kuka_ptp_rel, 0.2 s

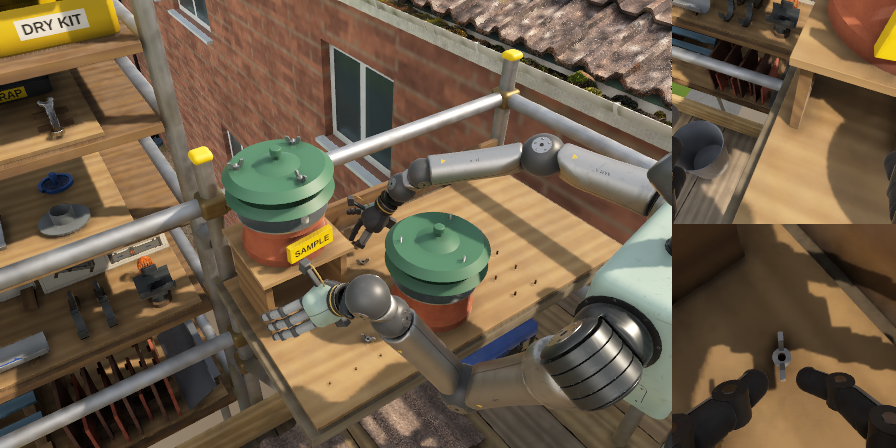R joints 94 2 -121 47 -33 15 -164, 794 37 52, 42 37 -83, 70 -71 4, 17, tips 0 -19 144, 23 102 130, 0 16 146, -23 99 132. L joints 30 -4 28 131 7 -109 59, 571 401 240, 77 7 -64, 9 -100 0, 126, tips 0 76 145, 23 -74 146, 0 -74 147, -23 -74 146. Torso joints 642. Base. Camera -40 822 1052, 58 -51 -63, -68 -74 -4

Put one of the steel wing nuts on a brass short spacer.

R: PTP_REL {A1 -1.60, A2 -1.20, A3 -0.68, A4 -2.72, A5 0.91, A6 0.70, A7 -0.50}
R: GRIP(14.2)
R: SET_thumb({thumb_x 0.0, thumb_y 1.1, thumb_z -0.3})
R: SET_index({index_x 0.0, index_y -0.2, index_z 0.3})
R: SET_middle({middle_x 0.0, middle_y -1.9, middle_z -0.5})
L: PTP_REL {A1 -0.03, A2 0.00, A3 -0.03, A4 0.11, A5 -0.01, A6 -0.06, A7 0.03}
